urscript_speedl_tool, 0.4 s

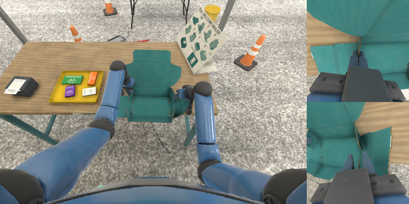R 137 690 472, -31 86 41, 95 27 15, 26. L -142 741 545, 13 99 7, 97 -11 -22, 6. Base. Head 0 57. Camera 1609, 0 84 54, 100 0 0

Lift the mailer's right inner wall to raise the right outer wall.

speedl(in_tool([0.096, 0.015, 0.105, -0.22, -0.71, -0.27]), a=5) # right
rq_move(184) # right
speedl(in_tool([0.000, 0.000, 0.000, 0.00, 0.00, 0.00]), a=5) # left
rq_move(255) # left
set_base([0.000, 0.000, 0.000])
set_head([0.00, 0.00])
